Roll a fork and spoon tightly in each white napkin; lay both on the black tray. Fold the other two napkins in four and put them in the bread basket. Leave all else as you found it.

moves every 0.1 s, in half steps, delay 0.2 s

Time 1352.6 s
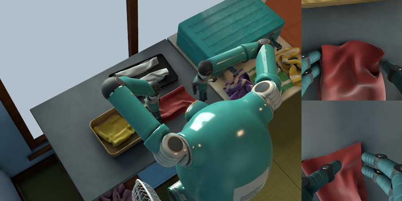C558 R571903510497600499539500408031t500475645i512523646m488523646e642838536 L513916488501600499452502588096t500557646i512444647m488446647e472804454

L500484500
L500484498498500500500i500500501
L502486498
L502486498
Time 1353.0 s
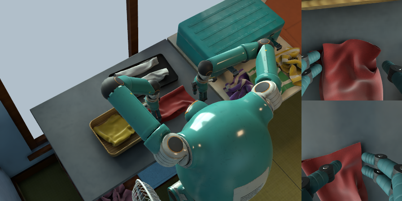C558 R571902510497600499539500408031t500475645i512523646m488523646e642838536 L513913488501600498453502588097t500557646i512443646m488444647e472802453

L502486496i500501500
L502486494
L502488494
L502488496
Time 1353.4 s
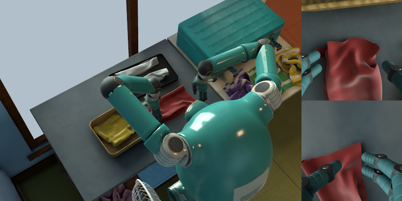C558 R571903510497600499539500408031t500475645i512523646m488523646e642838536 L513910487501600498453503588096t500557646i512443647m488444647e471800452

L504490496
hold
hold
hold
